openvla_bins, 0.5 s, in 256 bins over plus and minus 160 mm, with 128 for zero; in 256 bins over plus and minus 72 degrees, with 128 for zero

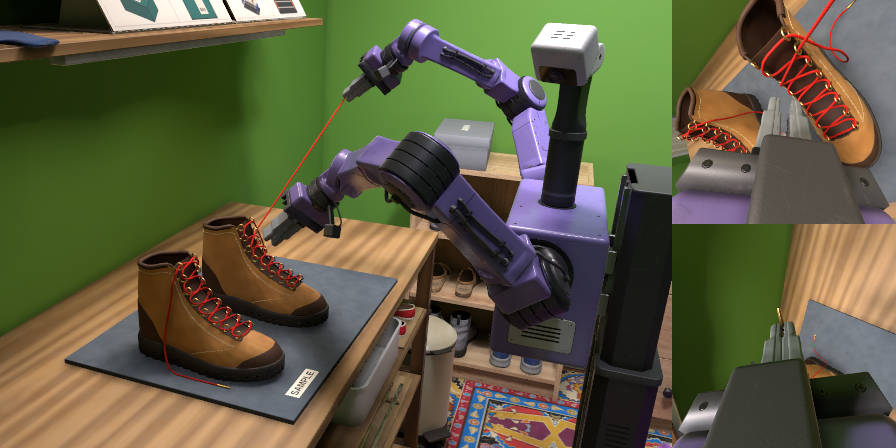R 32 -307 1579, -71 45 54, 68 65 35, 3. L -127 23 1347, -74 57 37, 66 47 59, 12. Base. Camera 671, 4 -94 -34

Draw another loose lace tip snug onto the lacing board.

125 133 126 130 126 125 0 126 128 99 172 108 62 33 128 128 128
